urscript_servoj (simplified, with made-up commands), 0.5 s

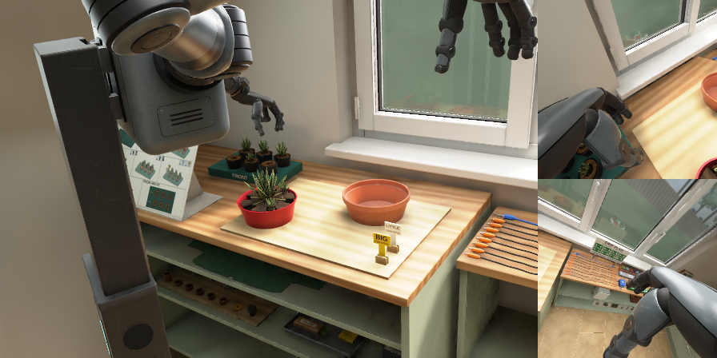R joints 87 146 -72 136 113 -60 12, 382 -448 1361, 0 0 -100, 100 0 0, 96, tips 17 -13 122, 29 106 123, 6 107 125, -18 107 121. L joints -23 74 -2 109 65 -34 37, 472 464 1015, 3 -33 -94, -96 -26 6, 54, tips 17 -12 123, 27 -82 125, 6 -82 124, -13 -40 66. Torso joints 844. Base. Camera -189 -998 1520, 37 84 -39, 89 -44 -10
right: servoj([1.5136, 2.5534, -1.2534, 2.3766, 1.9657, -1.0445, 0.2113])
right: rq_move(0)
right: set_thumb([0.017, -0.013, 0.122])
right: set_index([0.029, 0.106, 0.123])
right: set_middle([0.006, 0.107, 0.125])
right: set_ring([-0.018, 0.107, 0.121])
left: servoj([-0.4058, 1.2937, -0.0296, 1.9077, 1.1352, -0.5997, 0.6477])
left: rq_move(112)
left: set_thumb([0.017, -0.012, 0.123])
left: set_index([0.027, -0.082, 0.125])
left: set_middle([0.006, -0.082, 0.124])
left: set_ring([-0.013, -0.040, 0.066])
set_torso([0.844])
set_base([0.000, 0.000, 0.0000])

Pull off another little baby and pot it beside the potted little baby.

right: set_index([0.029, 0.106, 0.124])
left: servoj([-0.2787, 1.3215, -0.0845, 1.8390, 1.5889, -0.6802, 0.0160])
left: rq_move(111)
left: set_ring([-0.013, -0.041, 0.066])
set_base([0.000, 0.000, -0.0002])
